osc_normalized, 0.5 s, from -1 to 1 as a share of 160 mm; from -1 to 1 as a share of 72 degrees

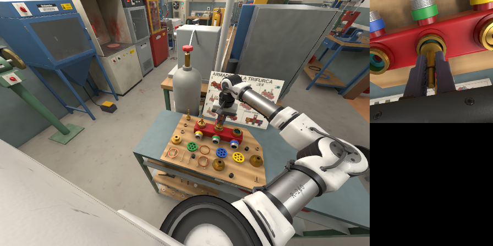R 749 42 128, -1 -1 -100, -8 100 -1, 12. Base. Camera 244 32 607, 63 28 -72, 40 -92 0

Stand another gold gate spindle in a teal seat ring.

[-0.002, 0.000, -0.088, 0.002, -0.002, 0.000, 0.50, 0.000, 0.000, 0.000]
